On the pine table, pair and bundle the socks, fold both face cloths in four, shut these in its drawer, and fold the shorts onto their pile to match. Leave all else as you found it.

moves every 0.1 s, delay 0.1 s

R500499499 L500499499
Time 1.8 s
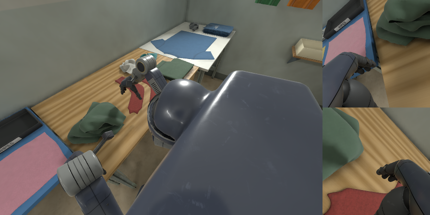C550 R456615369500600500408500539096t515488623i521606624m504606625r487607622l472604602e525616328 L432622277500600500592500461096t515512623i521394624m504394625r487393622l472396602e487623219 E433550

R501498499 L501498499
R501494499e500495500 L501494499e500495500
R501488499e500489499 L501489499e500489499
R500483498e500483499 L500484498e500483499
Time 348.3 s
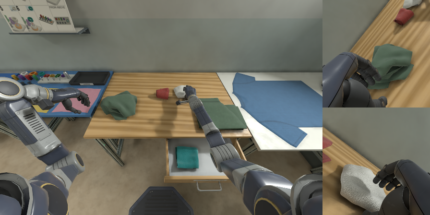C549 R546649415498581558496442581054t515513625i521582626m504581625r487582622l472584610e563617288 L409599337504600508458509410030t514475624i521431625m504431625r487430622l472428609e413615277 E500549

Ri500495500m500495500r500495500l500497499
Rt500504500i500495500m500495500r500495500l500497499
Rt500504500i500494500m500495500r500495500l500496500
Rt500504500i500494500m500495500r500494500l500494500
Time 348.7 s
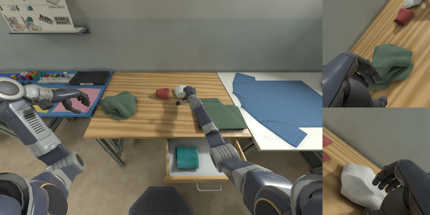C549 R546650415498581558496442581043t515518624i521576626m504576625r487577622l472580609e563618287 L409599337504600508458509410030t514475624i521431625m504431625r487430622l472428609e413615277 E500549

Rt500504500i500494500m500495500r500494500l500494500
Rt500504500i500494500m500495500r500494500l500495500
Rt500504500i500494500m500495500r500494500l500495500
Rt500504500i500494500m500495500r500494500l500495500
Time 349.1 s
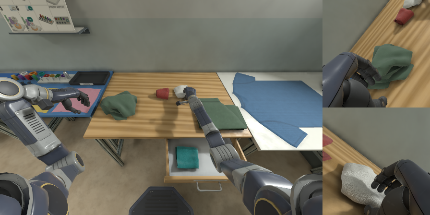C549 R546650415498581558496442581030t515523625i521567626m504568625r487568622l472573609e563618287 L408599337504600508458509410030t514475624i521431625m504431625r487430622l472428609e413615277 E500549

Rt500505500i500494500m500495500r500494500l500495500
Rt500505500i500494500m500495500r500494500l500495500
Rt499505500i500494500m500495500r500494500l500495500
Rt499505500i500493500m500495500r500494500l500495500
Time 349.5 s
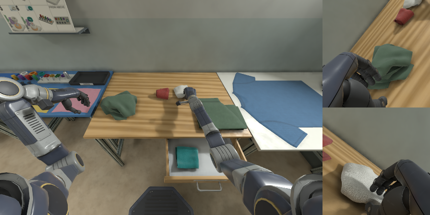C549 R546650415498581558496442581019t516528625i521561626m504563625r487562622l472567609e563618287 L408599337504600508458509410030t514475624i521431625m504431625r487430622l472428609e413615277 E500549

Rt500505500i500493500m500495500r500494500l500495500
Rt500506500i500492499m500495500r500494499l500495500
Rt500506500i500491499m500495500r500494499l500495500
Rt500507500i500492498m500495500r500494500l500495500
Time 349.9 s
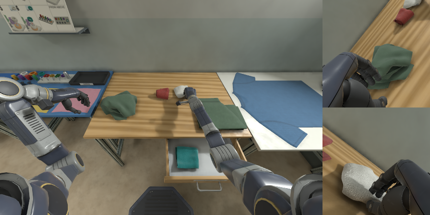C549 R546650415498581558496442581009t515532625i521555627m504557626r487554622l472561609e563618287 L408599337504600508458509410030t514475624i521431625m504431625r487430622l472428609e413615277 E500549

Rt501505499m500494500r500495500l501495500
Rt501504498i500496498m500493499r500496500l501495500
Rm500493499l500495500
Rt502521494i499490496m500496497l500494500
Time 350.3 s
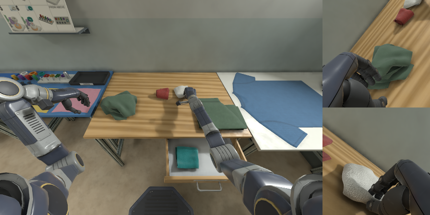C549 R546650415498581558496442581006t514530626i522551626m504551626r487548622l473554609e563618287 L408599337504600508458509410030t514475624i521431625m504431625r487430622l472428609e413615277 E500549

Rt504535488i498485494m501494496l500496500
Rt506544481i497481491m501492494
Rt506542480i498480490m501490494
Ri499478490
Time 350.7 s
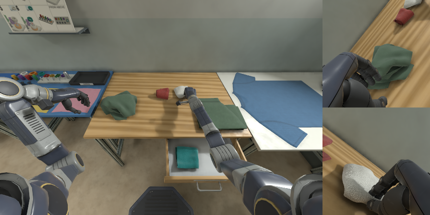C549 R546650415498581558496442581003t514533625i520551626m504552626r487548622l472549609e563618287 L408599337504600508458509410030t514475624i521431625m504431625r487430622l472428609e413615277 E500549

R500500500
hold
hold
R501500500
